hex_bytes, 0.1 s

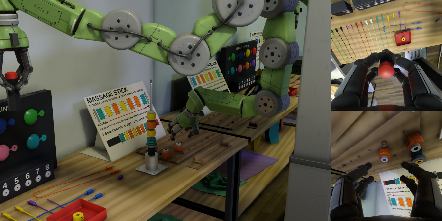R 67 590 1671, -27 79 55, -90 0 -43, 65, tips 18 -40 147, 18 41 147, -18 40 146, -18 -40 147. L -392 225 1008, 0 100 1, 74 0 67, 0, tips 18 7 146, 18 -7 146, -18 -10 146, -18 5 145. Base. Camera 1414, 0 28 96, 100 0 0

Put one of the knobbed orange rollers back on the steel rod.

8227F58738008008007C78008008008008008008008008008008008008048037FF800800800FFF800800800800800800800800800800800800800800800
